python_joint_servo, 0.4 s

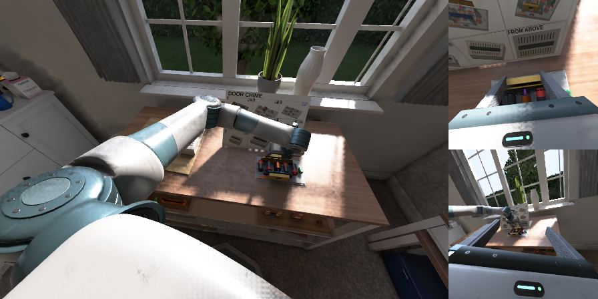R joints -36 25 76 131 -50 77 -26, 280 -446 314, 77 63 -7, 57 -73 -38, 128. L joints 75 15 -96 94 -131 88 105, 668 34 42, 41 16 -90, 37 -93 0, 89. Torso joints 690. Base. Head 30 50. Camera 120 36 652, 56 32 -76, 49 -87 0
right.servo_j([-0.622, 0.430, 1.335, 2.289, -0.870, 1.345, -0.450])
right.gripper.move(0.128)
left.servo_j([1.307, 0.255, -1.671, 1.638, -2.288, 1.537, 1.833])
left.gripper.move(0.089)
torso.move(0.690)
base.move(0.000, 0.000, 0.000)
head.move(0.516, 0.865)

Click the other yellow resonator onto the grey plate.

right.servo_j([-0.622, 0.431, 1.333, 2.289, -0.871, 1.343, -0.449])
left.servo_j([1.302, 0.254, -1.672, 1.632, -2.293, 1.533, 1.831])
left.gripper.move(0.079)
head.move(0.514, 0.865)
